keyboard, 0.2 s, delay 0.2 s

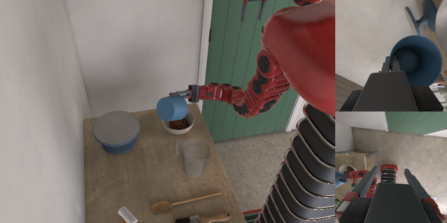R 407 735 1419, 0 100 0, 98 0 21, 80. L 17 961 1103, -89 -22 -40, 0 88 -48, 6. Camera 2047, 0 69 72, 100 0 0

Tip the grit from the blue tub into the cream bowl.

L> a15 r6 s22 i7 q4 l1 x6
